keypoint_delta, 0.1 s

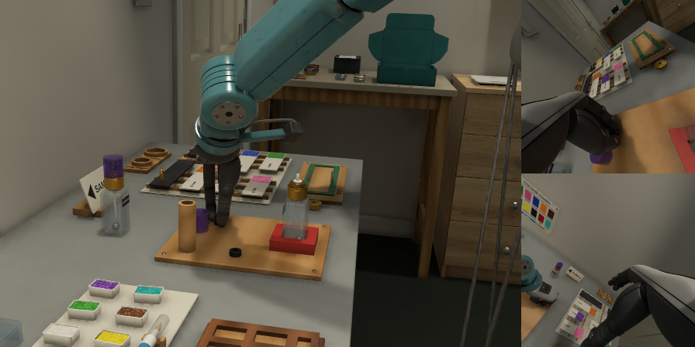R 30 -29 888, 0 100 0, -95 0 31, 96, tips 15 -12 123, 21 106 124, 4 106 125. L -49 308 793, 0 100 0, 27 0 -96, 8, tips 15 -32 124, 24 -55 126, 6 -57 126. Camera 332, 1 29 96, 100 -4 0

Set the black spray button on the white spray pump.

R500500500 L500500500498500508502500492t500498500i499504500m500504500
